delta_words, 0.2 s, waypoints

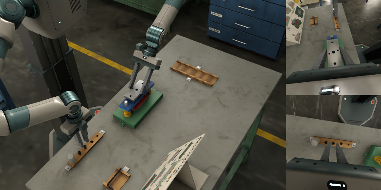R -322 1151 790, 0 100 0, 59 0 81, 22. L -90 1081 1029, -37 77 -52, -81 0 58, 54. Base. Camera 1214, -4 74 67, 100 6 0

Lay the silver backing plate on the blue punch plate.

R down 13 away 1 L down 4 tipaway 0 close 11 B500500500
